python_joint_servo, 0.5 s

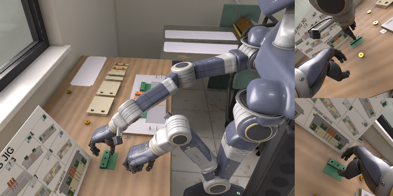R joints -34 78 -78 30 43 -63 56, 562 254 870, 0 -1 -100, 97 26 -1, 39, tips 15 20 125, 24 74 126, 6 74 125, -10 40 66, -21 39 59. L joints 10 14 13 131 2 -109 -8, 388 303 916, 0 0 -100, -97 -25 0, 36, tips 15 -21 124, 24 -72 125, 6 -72 125, -10 -40 66, -21 -39 59. Torso joints 542. Base. Camera 204 750 1578, 27 -75 -60, -94 -34 1
right.servo_j([-0.588, 1.364, -1.359, 0.517, 0.758, -1.093, 0.983])
right.gripper.move(0.039)
right.move_thumb(0.015, 0.020, 0.125)
right.move_index(0.024, 0.074, 0.126)
right.move_middle(0.006, 0.074, 0.125)
right.move_ring(-0.010, 0.040, 0.066)
right.move_little(-0.021, 0.039, 0.059)
left.servo_j([0.172, 0.249, 0.227, 2.292, 0.040, -1.896, -0.137])
left.gripper.move(0.036)
left.move_thumb(0.015, -0.021, 0.124)
left.move_index(0.024, -0.072, 0.125)
left.move_middle(0.006, -0.072, 0.125)
left.move_ring(-0.010, -0.040, 0.066)
left.move_little(-0.021, -0.039, 0.059)
torso.move(0.542)
base.move(0.000, 0.000, 0.000)

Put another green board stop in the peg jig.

right.servo_j([-0.615, 1.308, -1.361, 0.464, 0.724, -1.021, 1.016])
right.move_thumb(0.015, 0.021, 0.124)
left.servo_j([0.172, 0.249, 0.228, 2.291, 0.040, -1.896, -0.137])
left.move_thumb(0.015, -0.022, 0.124)
left.move_middle(0.006, -0.071, 0.125)
left.move_ring(-0.010, -0.041, 0.066)
left.move_little(-0.021, -0.039, 0.060)
